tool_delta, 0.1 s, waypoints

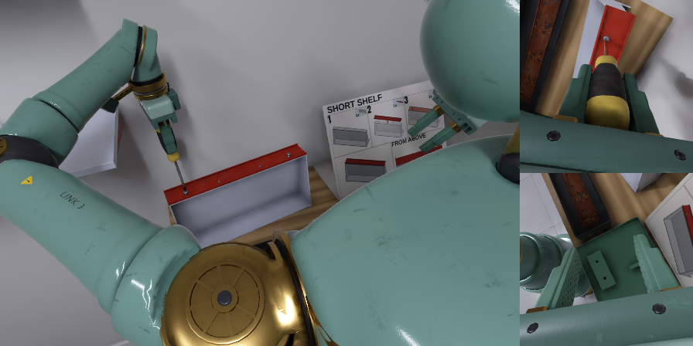R 342 428 580, -67 75 -3, -5 -1 100, 54. L -228 377 546, 1 100 0, -50 0 86, 29. Base. Camera 1568, -5 66 75, 100 7 0

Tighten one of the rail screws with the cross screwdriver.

R500500501500500500500 L500500500500500454471 B500500500
